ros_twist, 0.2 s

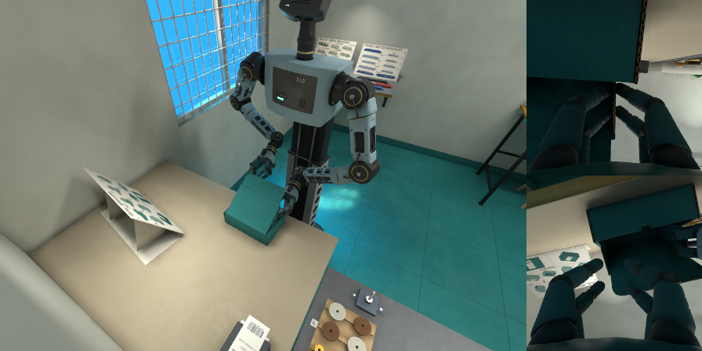R 245 -80 944, 92 17 -37, -9 97 22, 28, tips 19 -22 131, 19 22 131, -19 22 131, -19 -22 131. L 340 118 907, 97 13 -22, -14 99 -6, 0, tips 19 7 131, 19 -6 131, -19 -6 130, -19 7 130. Base. Camera 900 484 1711, -58 -47 -67, -63 78 0

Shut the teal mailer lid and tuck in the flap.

right_twist: {linear: {x: -0.029, y: 0.100, z: 0.081}, angular: {x: 0.93, y: 0.95, z: 0.21}}
right_gripper: {position: 0.029}
right_thumb: {thumb_x: 0.000, thumb_y: -0.005, thumb_z: 0.000}
right_index: {index_x: 0.000, index_y: 0.005, index_z: 0.000}
right_middle: {middle_x: 0.000, middle_y: 0.005, middle_z: 0.000}
right_ring: {ring_x: 0.000, ring_y: -0.005, ring_z: 0.000}
left_twist: {linear: {x: 0.000, y: 0.000, z: 0.000}, angular: {x: 0.00, y: 0.00, z: 0.00}}
left_gripper: {position: 0.000}
left_thumb: {thumb_x: 0.000, thumb_y: 0.000, thumb_z: 0.000}
left_index: {index_x: 0.000, index_y: 0.000, index_z: 0.000}
left_middle: {middle_x: 0.000, middle_y: 0.000, middle_z: 0.000}
left_ring: {ring_x: 0.000, ring_y: 0.000, ring_z: 0.000}
cmd_vel: {linear: {x: 0.000, y: 0.000}, angular: {z: 0.00}}
